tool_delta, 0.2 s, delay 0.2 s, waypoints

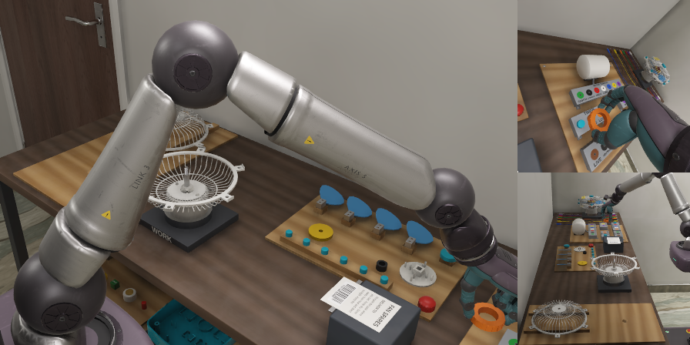R 359 594 599, 0 100 0, 100 0 -4, 38, tips 16 19 124, 25 72 126, 7 72 125, -10 43 56, -22 42 50. Base. Camera 751, 2 52 86, 100 -3 0

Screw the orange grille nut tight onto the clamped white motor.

R576407490500501431486t502523495i498489498m500489497r500500500l501499500 B500500500
